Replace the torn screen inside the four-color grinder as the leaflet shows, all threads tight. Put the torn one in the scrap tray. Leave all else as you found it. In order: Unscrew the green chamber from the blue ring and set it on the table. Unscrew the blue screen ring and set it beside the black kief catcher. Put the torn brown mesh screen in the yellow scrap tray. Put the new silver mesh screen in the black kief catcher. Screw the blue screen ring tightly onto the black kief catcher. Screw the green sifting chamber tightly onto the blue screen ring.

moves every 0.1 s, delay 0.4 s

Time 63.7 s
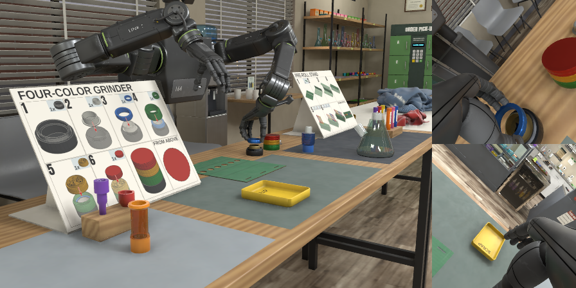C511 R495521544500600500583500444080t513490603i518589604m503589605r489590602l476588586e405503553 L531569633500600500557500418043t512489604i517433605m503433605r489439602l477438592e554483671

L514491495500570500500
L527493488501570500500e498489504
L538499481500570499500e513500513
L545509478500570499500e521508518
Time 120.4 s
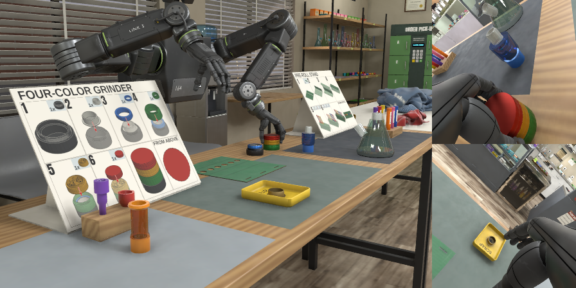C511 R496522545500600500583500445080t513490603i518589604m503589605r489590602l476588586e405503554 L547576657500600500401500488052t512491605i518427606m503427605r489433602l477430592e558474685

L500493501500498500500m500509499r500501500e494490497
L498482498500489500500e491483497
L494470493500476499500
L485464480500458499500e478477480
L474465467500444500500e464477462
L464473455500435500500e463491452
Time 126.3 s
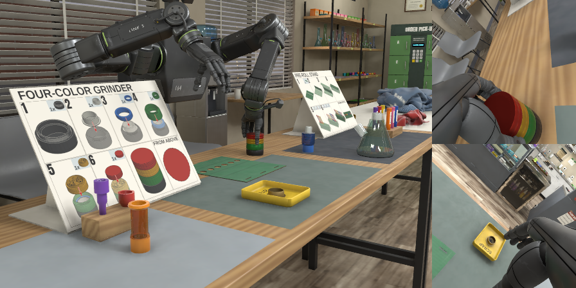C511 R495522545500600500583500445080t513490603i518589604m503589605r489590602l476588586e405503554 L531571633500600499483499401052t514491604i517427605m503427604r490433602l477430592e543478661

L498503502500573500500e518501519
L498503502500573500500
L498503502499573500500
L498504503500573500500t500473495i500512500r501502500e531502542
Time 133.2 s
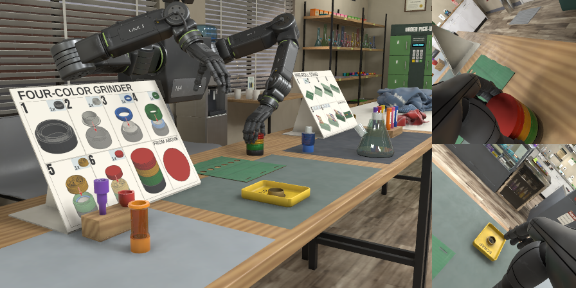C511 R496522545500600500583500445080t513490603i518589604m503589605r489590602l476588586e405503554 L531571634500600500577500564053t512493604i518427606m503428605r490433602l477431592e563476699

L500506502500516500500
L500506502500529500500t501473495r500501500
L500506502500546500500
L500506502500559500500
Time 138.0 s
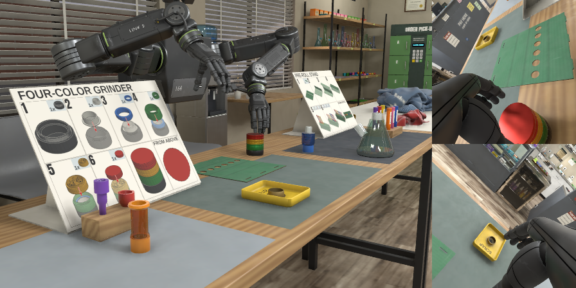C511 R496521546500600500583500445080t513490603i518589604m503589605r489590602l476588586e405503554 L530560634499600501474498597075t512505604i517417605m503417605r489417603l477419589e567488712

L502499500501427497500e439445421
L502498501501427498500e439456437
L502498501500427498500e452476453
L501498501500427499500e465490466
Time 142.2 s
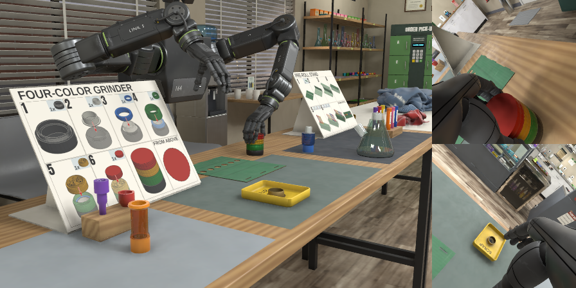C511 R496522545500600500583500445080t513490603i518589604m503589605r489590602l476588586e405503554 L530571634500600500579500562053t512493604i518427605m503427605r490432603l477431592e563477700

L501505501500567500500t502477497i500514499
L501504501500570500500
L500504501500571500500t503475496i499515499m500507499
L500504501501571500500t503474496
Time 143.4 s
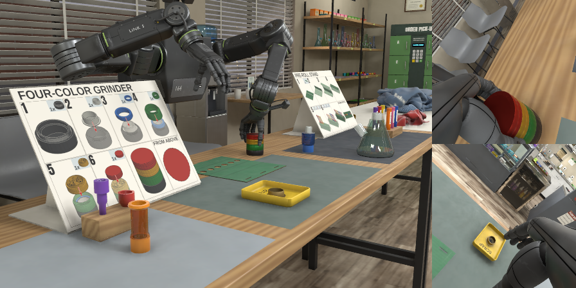C511 R495522545500600500583500444080t513490603i518589604m503589605r489590602l476588586e405503554 L531572634500600499514499401052t513492604i518428605m503428605r490433603l477431592e548481665

L500504502500572500500e505498506
L499504501500572500500t502462490i500521497m500510499e514502513
L499506501500571500500t503461489i499522497e518504517
L499507501500571500500t503460488e516499519
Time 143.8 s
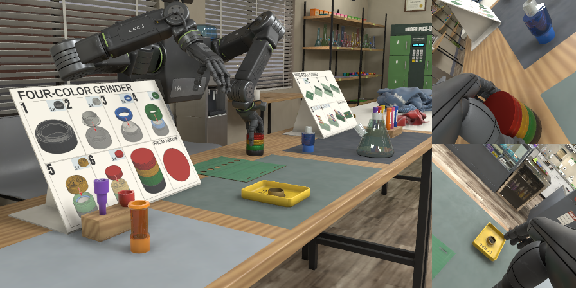C511 R495522545500600500583500445080t513490603i518589604m503589605r489590602l476588586e405503554 L531572634500600500437500423052t513492604i517428605m503428605r490433603l477431592e543477661

L499509502500571500500e517496523
L499510503500571500500e525500533
L499511503500571501500e538514550
L499509503500570501500e545526567
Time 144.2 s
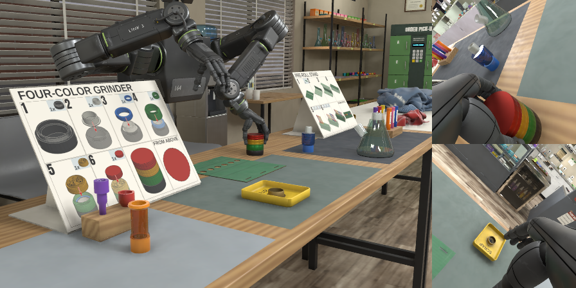C511 R495521546500600500583500445080t513490603i518589604m503589605r489590602l476588586e405503554 L531572633500600500400500495051t512492604i517428605m503428605r490433603l477431592e548476667

L500508503499566500500e542532574
L500509502499561500500e532533569
L500509502499554500500e522526558
L500509502499547501500t501461488m502511498e513517542
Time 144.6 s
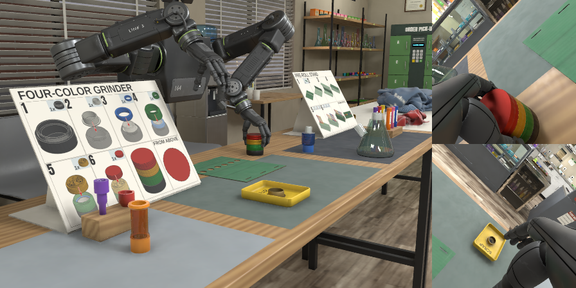C511 R496521546500600500583500445080t513490603i518589604m503589605r489590602l476588586e405503554 L530574634500600501429499570051t513491604i517427605m502428605r490433603l477431592e558478682

L500509503499540501500e507513528
L500509503500533501500e503506514
L500508503500522500500
hold
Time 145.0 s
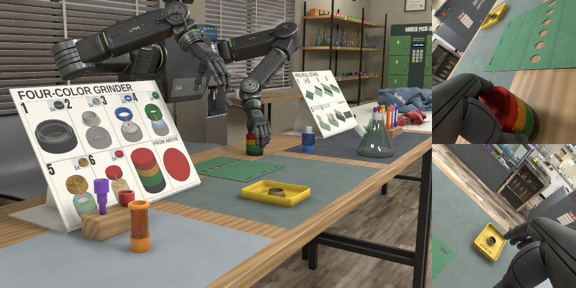C511 R496521546500600500583500445080t513490603i518589604m503589605r489590602l476588586e405503554 L530575634501600500485500599050t519489604i516426605m501428605r490433603l477431592e566485702

hold
hold
hold
L499506502500490500500t497472494i501520499m502508500e505523508
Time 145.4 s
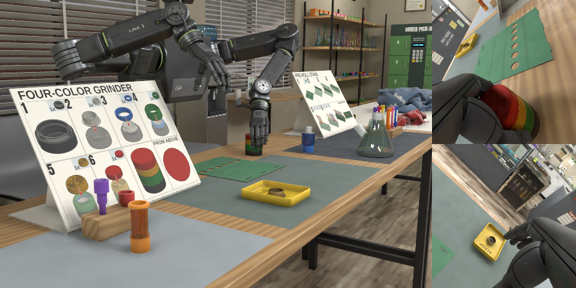C511 R496522545500600500583500445080t513490603i518589604m503589605r489590602l476588586e405503554 L530575634500600500514500599049t523489604i516425605m501428604r490433603l477431592e566484706

L499505502500481500500t498490499i500507500m501503500e508538516
L500503502500479500500t501500500i500499500m500499500r500499500l500499500e507540516
L501501502500484500500t502500500i499499500m500499500r500498500l500498500
L501496502t503501500i499499500m500499500r500497500l500497500e502514509
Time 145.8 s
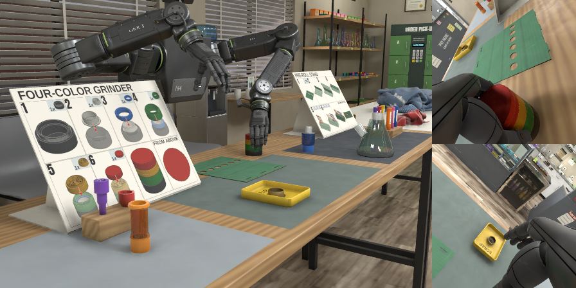C511 R495522545500600500583500445080t513490603i518589604m503589605r489590602l476588586e405503554 L530575634500600500512500599050t523489604i516425605m501428604r490433603l477431592e567485707

L500491502500496500500t502501500i499498500m500498500r500497500l500497500e501505508
L499484502t500505500i500495500m500495500r500493500l500494499e500502509
L500477502t495513500i500492501m501489501r500489500l500490497
L500471501t493516500i501491500m502486501r500485500l500488495
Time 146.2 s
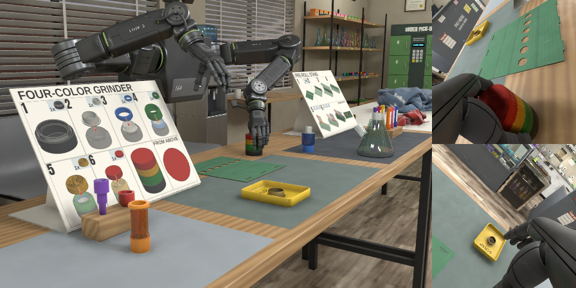C511 R496522545500600500583500445080t513490603i518589604m503589605r489590602l476588586e405503554 L530575634500600500492500600055t522492604i516423605m501426604r490431603l477429592e568495711

L501466502t493514499i501494499m502490500r500486499l500490495
L504461507t495507499r500492499l500494497
L509456514
L513452520t498500500i501498499r500499500
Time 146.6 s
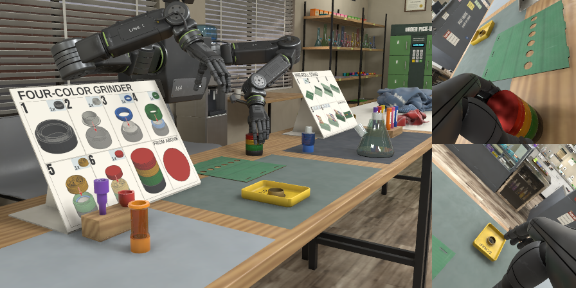C511 R496521546500600500583500445080t513490603i518589604m503589605r489590602l476588586e405503554 L530568634500600500491500600078t518504605i516413605m502415605r490418603l477418589e568493714

L514451523
L512457520e484470536
L509467515
L505480509
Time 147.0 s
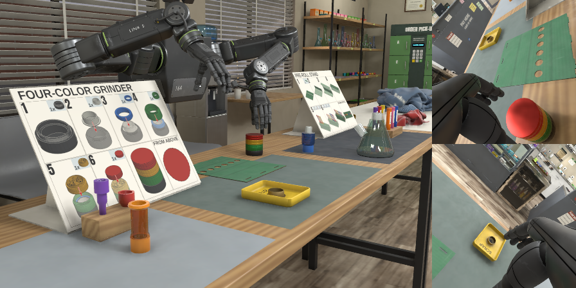C511 R496522545500600500583500445080t513490603i518589604m503589605r489590602l476588586e405503554 L533554638500600500491500600081t513511603i517413605m503410605r489410602l477412586e566482722

hold
hold
hold
hold
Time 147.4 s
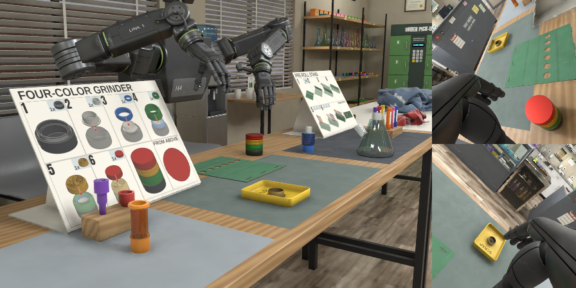C511 R496521546500600500583500445080t513490603i518589604m503589605r489590602l476588586e405503554 L536542643500600500491500600081t513510603i518414605m503410605r489410602l477412586e561474733

hold
hold
hold
hold
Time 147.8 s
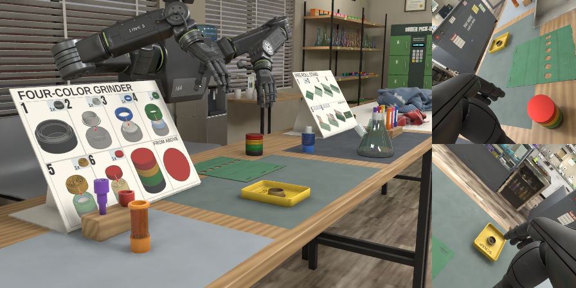C511 R496522545500600500583500445080t513490603i518589604m503589605r489590602l476588586e405503554 L537541644500600500491500600081t513510603i518414605m503410605r489410602l477412586e561474734

hold
hold
hold
hold
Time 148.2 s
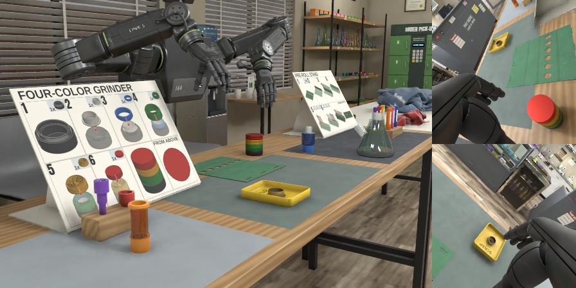C511 R496522545500600500583500445080t513490603i518589604m503589605r489590602l476588586e405503554 L537541644500600500491500600081t513510603i518414605m503410605r489410602l477412586e561474734

hold
hold
hold
hold
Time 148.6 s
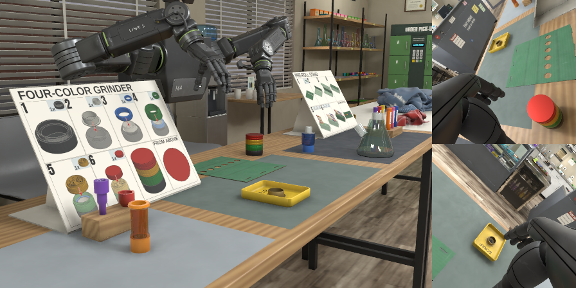C511 R496522545500600500583500445080t513490603i518589604m503589605r489590602l476588586e405503554 L537541644500600500491500600081t513510603i518414605m503410605r489410602l477412586e561474734

done
